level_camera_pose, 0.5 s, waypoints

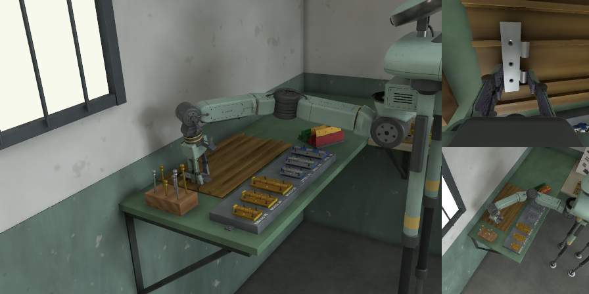R -117 734 1533, 10 98 15, 56 -18 81, 44. Base. Camera 768, -2 38 92, 100 6 0
R471684633510598515556482581044 B500500500

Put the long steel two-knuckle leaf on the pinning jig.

R472676634509599515559483579034
